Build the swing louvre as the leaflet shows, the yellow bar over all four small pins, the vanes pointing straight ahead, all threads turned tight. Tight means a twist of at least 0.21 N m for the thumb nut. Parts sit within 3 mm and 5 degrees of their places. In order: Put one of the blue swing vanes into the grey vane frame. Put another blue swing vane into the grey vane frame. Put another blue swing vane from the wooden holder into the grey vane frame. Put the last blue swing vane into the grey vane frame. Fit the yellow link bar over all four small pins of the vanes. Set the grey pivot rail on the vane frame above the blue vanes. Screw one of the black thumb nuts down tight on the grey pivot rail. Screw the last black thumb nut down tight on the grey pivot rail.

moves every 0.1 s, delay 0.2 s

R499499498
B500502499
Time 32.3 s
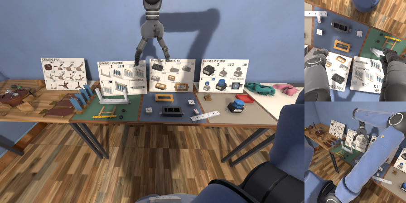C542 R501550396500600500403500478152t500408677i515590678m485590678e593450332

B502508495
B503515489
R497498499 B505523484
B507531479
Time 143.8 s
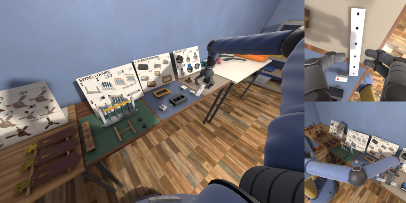C542 R621635457500600500580500439046t500465659i515534660m485534660e640520352

R500518499
R500514498
R499509498
R499507498
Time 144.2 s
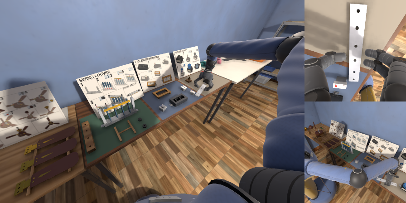C542 R622643457500600500579500439046t500465659i515534660m485534660e640526353

R499505499
hold
hold
R500498499t500503500i500496500m500496500
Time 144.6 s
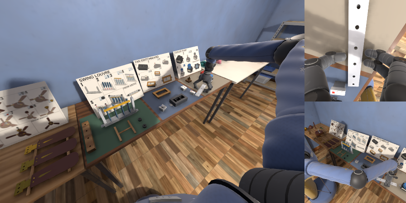C542 R622646457500600500579500439046t500465659i515534660m485534660e641528353

R500495499t500504500i500495500m500495500
hold
Rt500505500i500495500m500495500
Rt500505500i500495500m500496500
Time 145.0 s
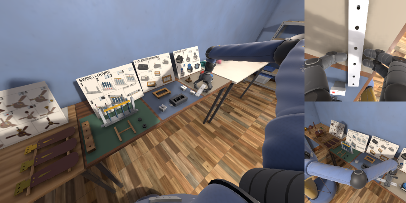C542 R622646457500600500579500439040t500468659i515530660m485530660e640528353

Ri500495500m500496500
Rt500503500i500495500m500495500
Rt500499499i500499500m500499500
Rt500501498i500498499m500499499
hold
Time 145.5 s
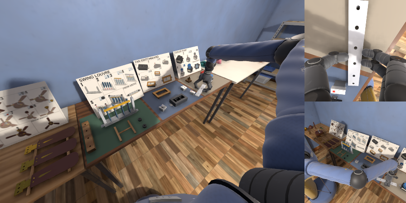C542 R622646457500600500579500439031t500472659i515526660m485526660e641528353

Rt500503499i500497499m500498499
hold
R499498499
R499497499m500498500
hold
R499496498t500503499m500498500
R499495498
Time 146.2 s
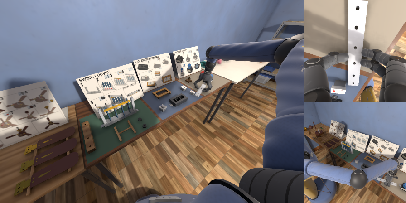C542 R622645457500600500579500439030t500472658i515525660m485525659e641528353

R499494499t500504499i500497499m500497499
R499492499t500505499i500496499m500496499
R499489499t500505498
R499483498t500506497i500495498m500495498
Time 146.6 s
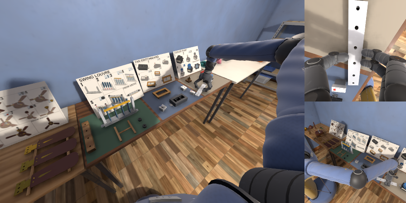C542 R621644457500600500579500439030t500472659i515525660m485525660e641527353

R499476498t500507497i500494498
R496465497500501500500m500494498
R489454494500502500500
R479452488499503500500e497480495
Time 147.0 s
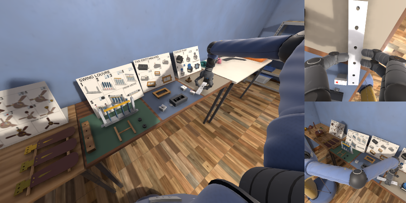C542 R621637457500600500579500439030t500472659i515525660m485525660e641525352

R468458482499503500500e497480495
R459469478499503500500
R453480475
R451487473499502500500
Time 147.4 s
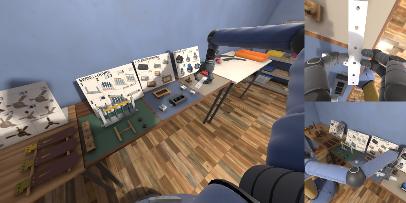C542 R611619452500600501576500436030t500472659i515524660m485525660e642516348

R449490472499503500500e496493500
R449491472e491483500
R448490472499502501500e489483502
R449490472499502501500e490489504
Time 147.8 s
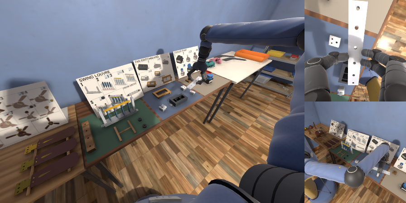C542 R591614441501600501574500433030t500472659i515524660m485525660e643512346

R449491472499502501500e489494506
R449492472499502501500e488495507
R449492473499503501500e483487507
R448490473e479480506
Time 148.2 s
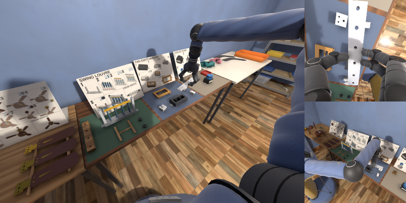C542 R570610430501600500572500431030t500472659i515524660m485525660e639505347

R449490472500502500500e479483507
R449491471500502500500e480490509
R449491472499502501500e479493511
R449491473499502501500e477493511
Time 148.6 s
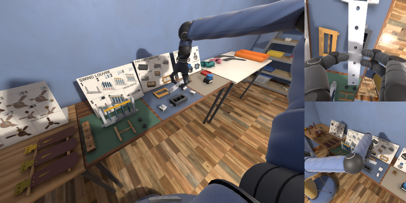C542 R549607419501600501570500428030t500472659i515524660m485525660e631498349

R449491473499502501500e475494512
R450491472499503501500e474494512
R449490472e473494512
R449491473500502501500e467484508
